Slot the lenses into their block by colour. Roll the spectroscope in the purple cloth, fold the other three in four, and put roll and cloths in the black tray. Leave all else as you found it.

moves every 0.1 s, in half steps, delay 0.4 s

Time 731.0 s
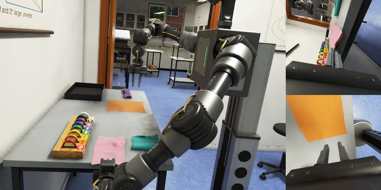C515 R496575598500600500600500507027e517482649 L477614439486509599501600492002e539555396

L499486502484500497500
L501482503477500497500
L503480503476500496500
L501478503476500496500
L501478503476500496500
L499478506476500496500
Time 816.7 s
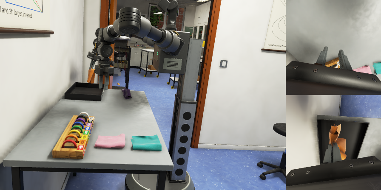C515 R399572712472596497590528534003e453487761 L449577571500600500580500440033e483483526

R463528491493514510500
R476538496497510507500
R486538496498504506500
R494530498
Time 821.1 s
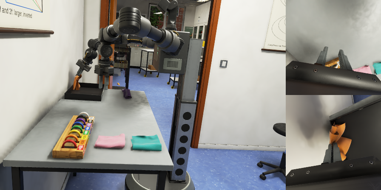C515 R374589708450587501587550497003e447505749 L449577570500600500580500440033e483483526

R511506500
R511506500500498500500
R511506500
R511506500
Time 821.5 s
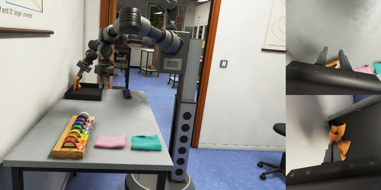C515 R375590708450587501587550498003e447506750 L449577570500600500580500440033e483483526

R508506501500498500500
R508506501
R510506502
R511506500
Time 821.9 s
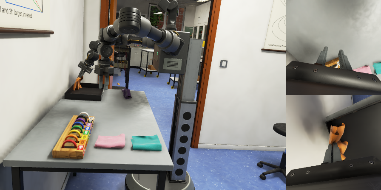C515 R378592708450587501587550499003e447507752 L449577570500600500580500440033e483483526

R509508499500498500500
R508508501e500498504
R508506501
R508506501
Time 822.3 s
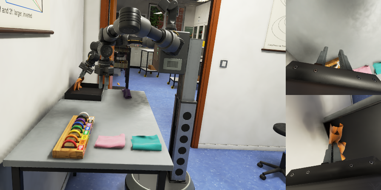C515 R380593709450587500587550500003e448508753 L449577570500600500580500440033e483483526

R510508502500498500500
R510506502
R508508501
R508508501
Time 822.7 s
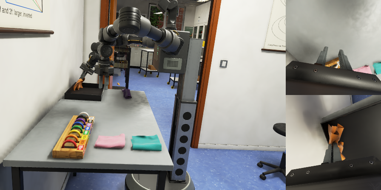C515 R381595709450587500587550501003e448508754 L449577570500600500580500440033e483483526

R508508501500498500500
R509506499
R511506500
R510508502
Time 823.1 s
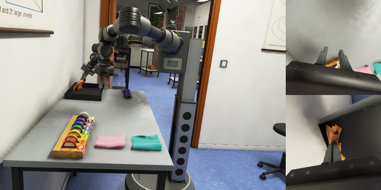C515 R383596709450587499587550501003e449509756 L449577570500600500580500440033e483483526

R508508501500498500500
R508508501
R508508501
R509506499
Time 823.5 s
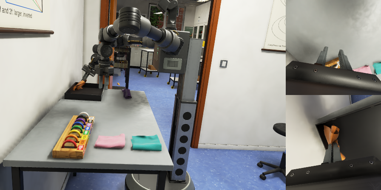C515 R385598709450587499587550502003e449509757 L449577570500600500580500440033e483483526

R509506499
R510506502500498500500
R510508502
R508508501
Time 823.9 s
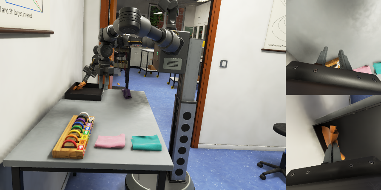C515 R387600709450587498587550503003e450511758 L449577570500600500580500440033e483483526

R508508501
R509506499500498500500
R509506499
R510506502
